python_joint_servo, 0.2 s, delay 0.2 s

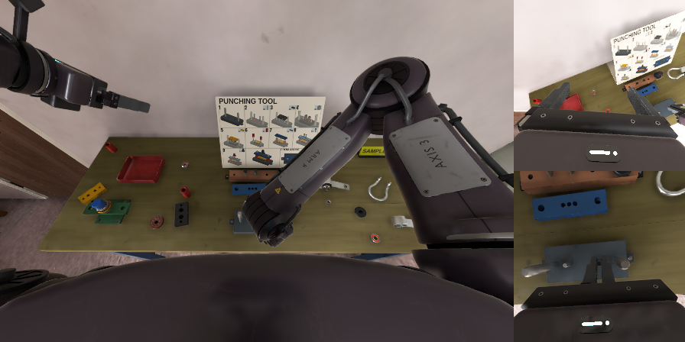R joints 98 0 -126 128 -70 -34 37, 311 -41 62, 40 0 -92, -1 -100 0, 8. L joints 22 106 11 129 -66 15 -69, 465 300 425, 64 -21 -74, -43 -89 -13, 110. Torso joints 774. Base. Head 0 57. Camera 123 3 652, 54 0 -84, 0 -100 0
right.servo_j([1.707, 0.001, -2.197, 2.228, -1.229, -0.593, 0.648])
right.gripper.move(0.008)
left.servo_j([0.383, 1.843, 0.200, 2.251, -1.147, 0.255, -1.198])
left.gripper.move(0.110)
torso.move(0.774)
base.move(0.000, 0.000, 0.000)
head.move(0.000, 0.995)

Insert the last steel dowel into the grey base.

right.servo_j([1.677, 0.002, -2.231, 2.197, -1.193, -0.622, 0.613])
right.gripper.move(0.000)
left.servo_j([0.371, 1.851, 0.207, 2.247, -1.139, 0.257, -1.197])
head.move(0.002, 0.992)
